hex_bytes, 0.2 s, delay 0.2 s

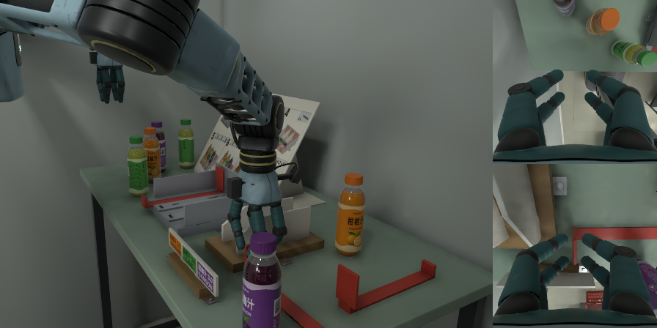R 21 328 666, -1 100 0, 51 0 -86, 18, tips 19 -17 131, 19 17 131, -19 17 131, -19 -17 131. L -378 149 1210, 0 100 0, 50 0 -86, 30, tips 19 23 131, 19 -23 131, -19 -23 131, -19 23 131. Base. Camera 397, 0 27 96, 100 -1 0

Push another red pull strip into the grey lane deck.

8037F5807800800800D85800800800800800800800800800800800800800800800800800800BA8800800800800800800800800800800800800800800800
